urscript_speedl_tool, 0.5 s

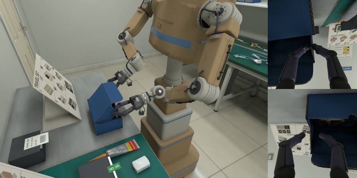R -168 519 749, -77 59 -24, 30 0 -95, 39, tips 0 -29 146, 0 27 147. L -100 524 570, -90 24 -37, 35 -10 -93, 0, tips 0 5 145, 0 -8 146. Base. Camera 1480, -1 56 83, 100 1 0

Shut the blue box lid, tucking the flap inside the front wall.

speedl(in_tool([-0.012, -0.045, -0.090, -0.01, -0.02, 0.00]), a=5) # right
rq_move(172) # right
set_thumb([0.000, 0.000, 0.000]) # right
set_index([0.000, 0.002, -0.001]) # right
speedl(in_tool([0.000, 0.000, 0.000, 0.00, 0.00, 0.00]), a=5) # left
rq_move(254) # left
set_thumb([0.000, 0.000, 0.000]) # left
set_index([0.000, 0.000, 0.000]) # left
set_base([0.000, 0.000, 0.000])
